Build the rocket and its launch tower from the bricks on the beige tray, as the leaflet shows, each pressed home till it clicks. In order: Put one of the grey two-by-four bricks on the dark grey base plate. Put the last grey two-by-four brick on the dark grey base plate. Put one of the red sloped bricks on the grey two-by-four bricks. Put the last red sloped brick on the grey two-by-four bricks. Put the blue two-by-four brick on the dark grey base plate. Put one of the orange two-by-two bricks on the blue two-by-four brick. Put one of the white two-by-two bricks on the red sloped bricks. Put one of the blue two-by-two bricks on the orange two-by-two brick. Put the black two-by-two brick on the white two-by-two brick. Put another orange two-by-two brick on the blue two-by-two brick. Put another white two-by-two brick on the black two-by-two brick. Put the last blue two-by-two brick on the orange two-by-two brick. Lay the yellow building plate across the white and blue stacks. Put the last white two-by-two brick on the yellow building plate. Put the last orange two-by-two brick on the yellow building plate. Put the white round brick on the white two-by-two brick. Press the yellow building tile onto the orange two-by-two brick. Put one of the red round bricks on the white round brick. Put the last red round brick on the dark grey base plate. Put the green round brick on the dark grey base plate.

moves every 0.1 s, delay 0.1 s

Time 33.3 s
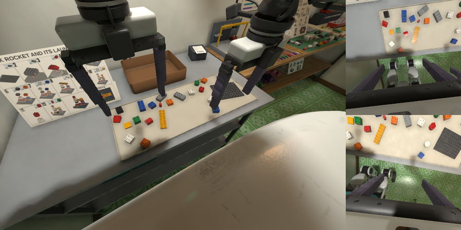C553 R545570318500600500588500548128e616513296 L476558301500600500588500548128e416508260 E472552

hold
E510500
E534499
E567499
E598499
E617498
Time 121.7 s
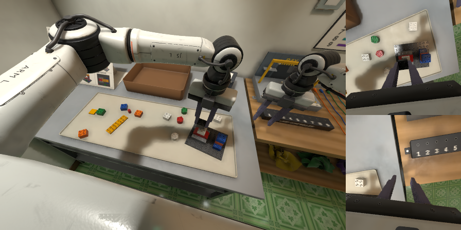C552 R598612328500600500586500449048e619546256 L529602315500600499589500455031e454530315 E514552

R500500500
hold
hold
L500505499
L500509499
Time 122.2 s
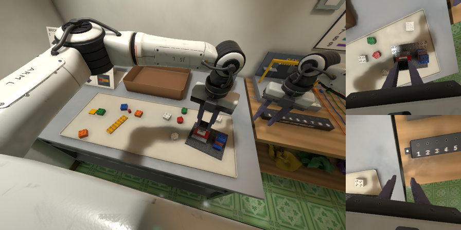C552 R598612328500600500586500449048e619546256 L530604315500600500589500455031e455531315 E514552

L500507499
L500503499
hold
L501501500
hold
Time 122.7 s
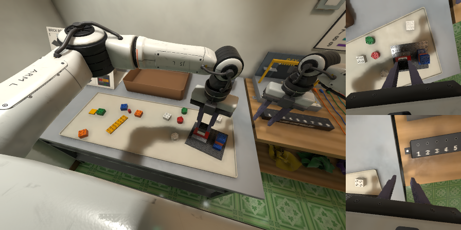C552 R598612328500600500586500449048e619546256 L530606315500600500589500455031e455531315 E514552

L500503501
L500508500
L500513500
L500512500
hold
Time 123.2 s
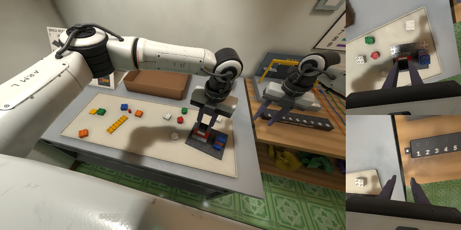C552 R598612328500600500586500449048e619546256 L530607315500600500589500455031e455532315 E514552

hold
L500505500
L500501500500501500514
L500500500
hold
hold
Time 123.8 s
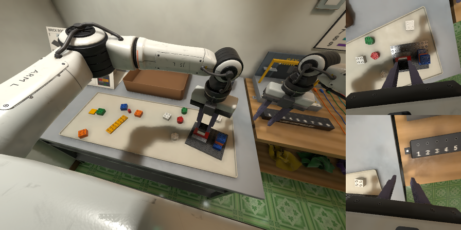C552 R598612328500600500586500449048e619546256 L530606315500600500589500454045e455532315 E514552

L500497500
L499484501
L495471503500499500504
L479471509500498500500
L462479516499497500500
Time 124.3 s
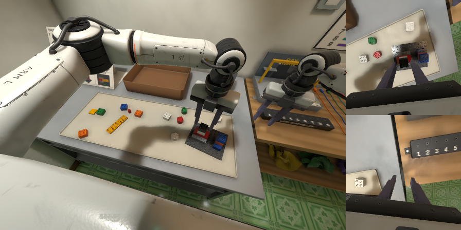C552 R598612328500600500586500449048e619546256 L529600315500600500589500454049e454529315 E514552

L450494522499496500500
L445508524500497500500
L443516524500497501500
L443517524500496501500
L444517523500496501500e455505490
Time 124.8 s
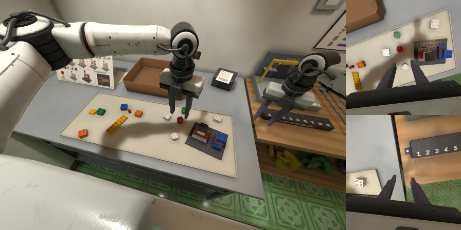C552 R598612328500600500586500449048e619546256 L499599328501600500592499461049e422530314 E514552

L444517524500496501500
L444516524500496501500
L445518523500496500500
L448518523500497500500
L452519520500497501500
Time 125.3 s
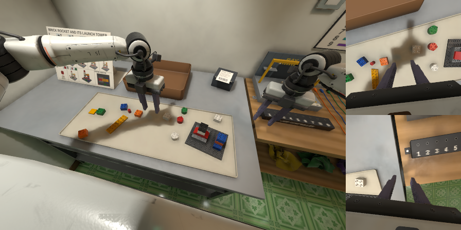C552 R598612328500600500586500449048e619546256 L469608340501600500595499468049e400534305 E514552

L465521515
L478521510500499501500
L489513505
hold
hold
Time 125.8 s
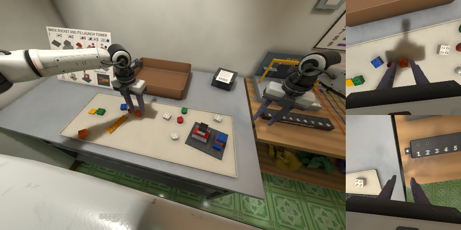C552 R598612328500600500586500449048e619546256 L455617346500600499595500470049e396537302 E514552

hold
L501506500
L501512500500499500500
L501513499
L501511499
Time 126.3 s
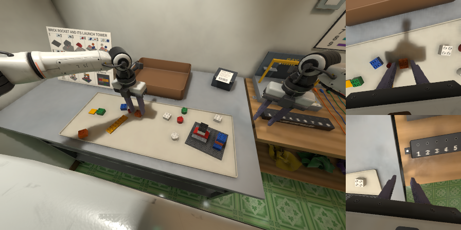C552 R598612328500600500586500449048e619546256 L455620346500600499596500471049e396539303 E514552

L500506500
hold
L500500500
hold
L500500500500500500460
L500500500500500500460
L500500500500500500460
hold
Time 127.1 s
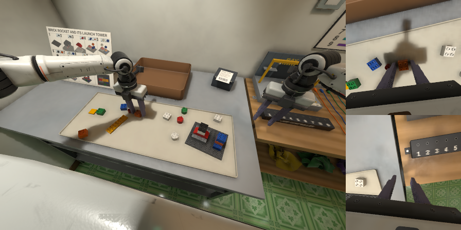C552 R598612328500600500586500449048e619546256 L455623346500600499596500471049e396539303 E514552

hold
L500500500500500500469
L502499499
L513495494500501499500e504495503
L527490489
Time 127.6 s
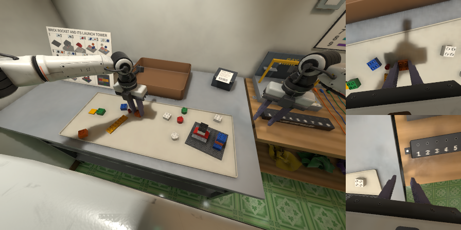C552 R598612328500600500586500449048e619546256 L456622346500600499596500471031e397538303 E514552

L538485484500502500500
L546482479500503501500
L551480477500503500500
L553480477500503500500
L553480477499503500500
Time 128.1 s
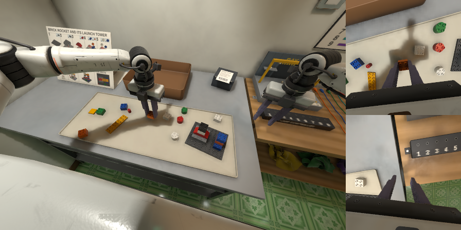C552 R598612328500600500586500449048e619545256 L480613336500600500594500466031e412535311 E514552

L553479477499503499500e541489512
L553480476500502499500e545488510
L553480476500502500500e548489507
L554480477500503499500e548489503
L553480477500503499500e549492500
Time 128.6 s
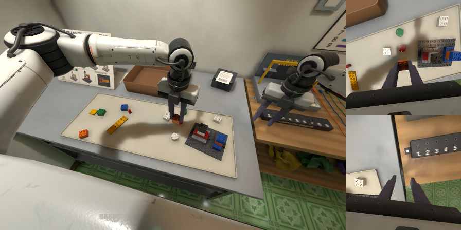C552 R598612328500600500586500449048e619546256 L509602323499600500592501462031e438529316 E514552

L553479476500503499500e552489496
L553480476500503499500e553489492
L553483477500503500500
L552488478500503499500
L539507482
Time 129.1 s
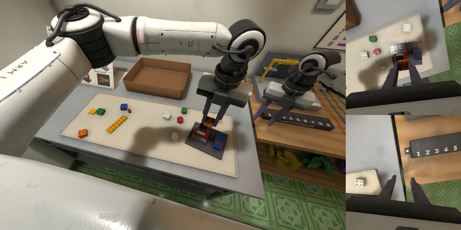C552 R598612328500600500586500449048e619546256 L536592311499600499590500457031e461525313 E514552

L525525489500502499500
L511531496
L503526500
L500514500
hold
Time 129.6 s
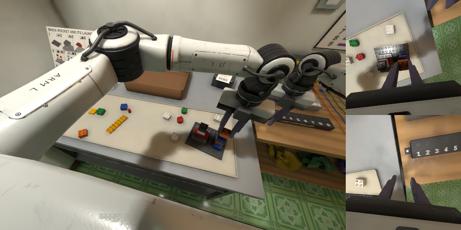C552 R598612328500600500586500449048e619546256 L548603306500600499589500455031e473531309 E514552

hold
hold
L499505501
L499509501
L500507500
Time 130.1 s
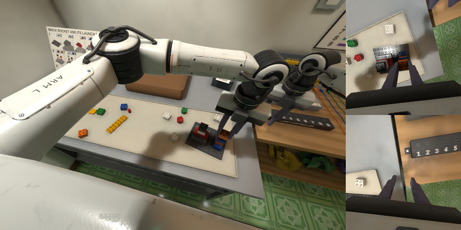C552 R598612328500600500586500449048e619546256 L548605306500600499589500455031e473532309 E514552

L500503500501500500500
hold
L500501499
L501501500
L501503500
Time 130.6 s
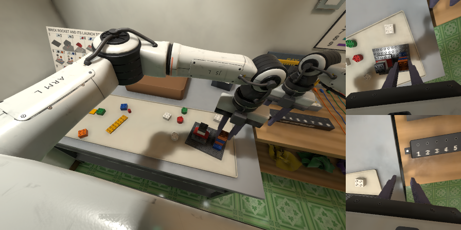C552 R598612328500600500586500449048e619546256 L548606306500600500589500455031e473532309 E514552

L500508500
L500514500
L500512500
L500512500
hold
hold
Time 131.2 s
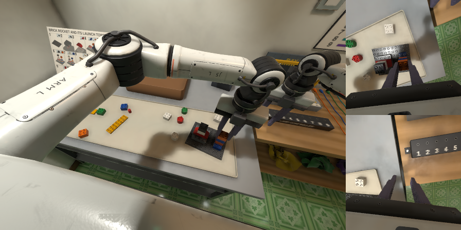C552 R598612328500600500586500449048e619546256 L548607306500600500589500455031e474533309 E514552

L500506500
L500501500500500500514
L500500500
hold
hold
L500497500
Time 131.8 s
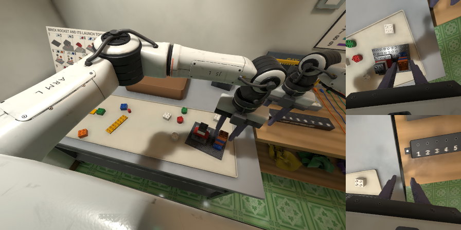C552 R598612328500600500586500449048e619546256 L548607306500600500589500455045e473533309 E514552

L499484501
L496471503500500500504
L481471513
L464479523500501500500
L453495531499502500500
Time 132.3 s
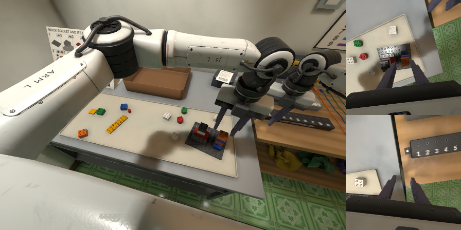C552 R598612328500600500586500449048e619546256 L542596310500600500589500454049e464527312 E514552

L449508533
L448516533500501500500
L448517533500501500500
L448517533500501501500
L449518534500501501500
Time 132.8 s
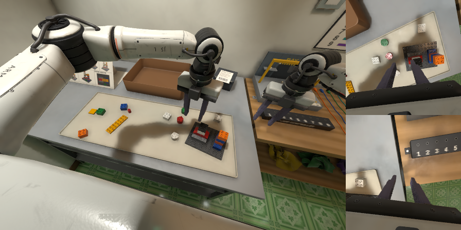C552 R598612328500600500586500449048e619546256 L514601328501600500588499452049e437531316 E514552

L452522531500501501500
L458525527500501501500
L472527518500501500500
L485526510e491508498
L494517504
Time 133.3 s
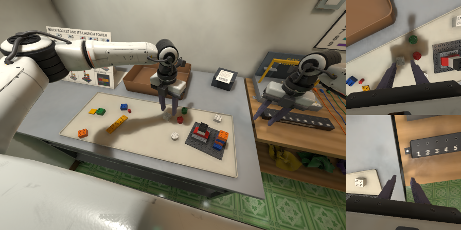C552 R598612328500600500586500449048e619545256 L493614341501600499587499450049e423537314 E514552

hold
hold
hold
L501506500
L501512499
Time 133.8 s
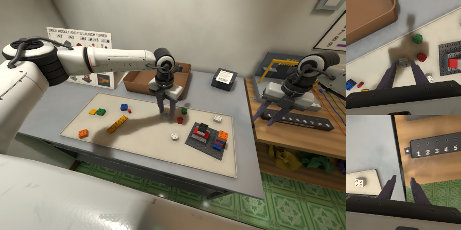C552 R598613328500600500586500449048e619546256 L492618342500600500587499450049e423539314 E514552

L500513499
L500510500
L500506500
hold
hold
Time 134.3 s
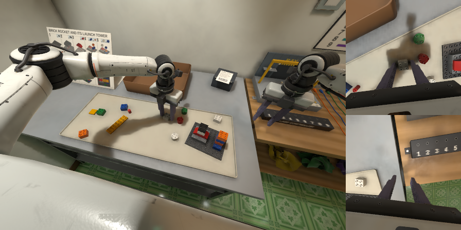C552 R598613328500600500586500449048e619546256 L492623342500600500587499450049e423541314 E514552

L500500500500500500460
L500500500500500500460
L500500500500500500460
hold
L500500500500500500469
hold
L500498500
L502486499
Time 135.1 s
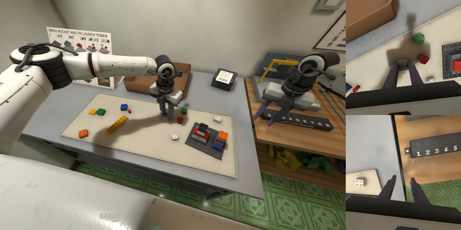C552 R598613328500600500586500449048e619546256 L492623342500600500587500450031e423541314 E514552

L505473496
L515466489
L527466481500499501500
L537470474500498501500
L543475470
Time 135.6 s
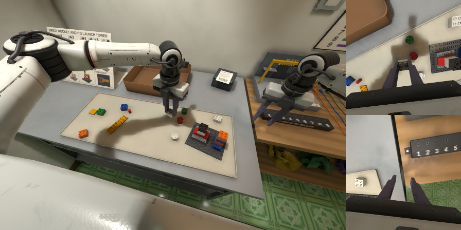C552 R598613328500600500586500449048e619546256 L501608336500600500587500451031e431533316 E514552

L545479468500499500500
L544481469500498500500
L540485472
L534491475500499499500
L526499482500499499500
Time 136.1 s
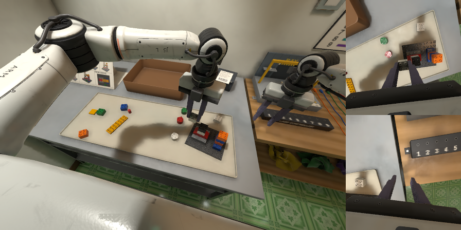C552 R598613328500600500586500449048e619546256 L524598319499600500589501453031e451529315 E514552

L517506489
L508507495
hold
hold
hold
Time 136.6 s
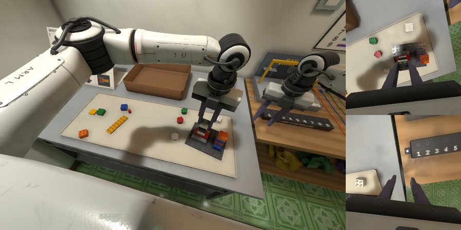C552 R598613328500600500586500449048e619546256 L530599315500600500589500454031e455530315 E514552

L500504500
L500508500
L500507500
L499503500
hold
